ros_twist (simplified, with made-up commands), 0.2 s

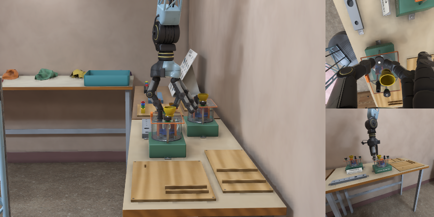R 551 -32 145, 0 -1 -100, 87 -50 0, 20, tips 0 -24 175, 30 108 170, 0 19 177, -30 104 173. Camera 5 -1648 484, 31 93 -20, 95 -31 0

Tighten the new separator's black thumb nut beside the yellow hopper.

twist: {linear: {x: -0.001, y: 0.001, z: 0.000}, angular: {x: -0.01, y: 0.00, z: -0.30}}
gripper: {position: 0.005}
thumb: {thumb_x: 0.000, thumb_y: 0.000, thumb_z: 0.000}
index: {index_x: 0.000, index_y: 0.000, index_z: 0.000}
middle: {middle_x: 0.000, middle_y: 0.000, middle_z: 0.000}
ring: {ring_x: 0.000, ring_y: 0.000, ring_z: 0.000}
